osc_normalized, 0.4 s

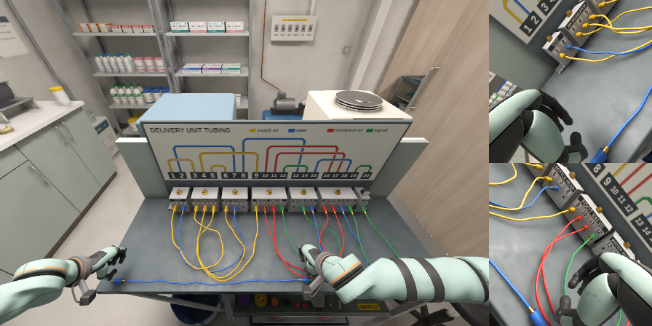R 313 -180 61, -2 0 -100, 99 15 -2, 6, tips 15 26 90, 15 53 92, 6 36 62. L 308 376 60, 0 0 -100, -99 15 0, 6, tips 15 -26 90, 15 -53 92, 5 -36 62. Base. Head 0 38. Camera 92 1 644, 77 0 -64, 0 -100 0

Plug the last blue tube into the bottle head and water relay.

[-0.102, -0.075, -0.016, 0.005, -0.038, -0.183, 0.86, 0.000, 0.000, 0.000, 0.000, 0.000, 0.000, 0.000, 0.000, 0.000, -0.113, 0.117, -0.025, -0.007, -0.002, 0.189, 0.85, 0.000, 0.000, 0.000, 0.000, 0.000, 0.000, 0.000, 0.000, 0.000, 0.000, 0.000, 0.000, 0.000, 0.000]
